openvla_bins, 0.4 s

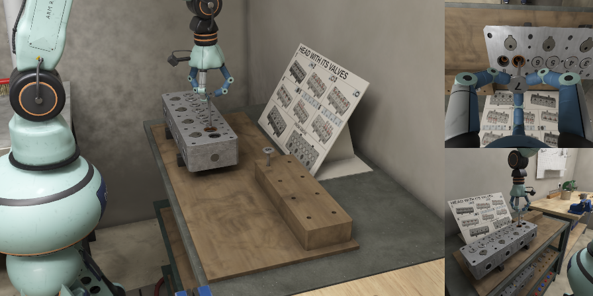R -37 -135 1285, 3 89 46, 22 -46 86, 28, tips 0 -23 131, 18 10 131, -19 11 131. Base. Camera 681, -4 -89 -45

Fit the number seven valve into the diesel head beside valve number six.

129 151 139 127 121 126 24 128 128 128 128 128 128 128 128 128 128 128 128
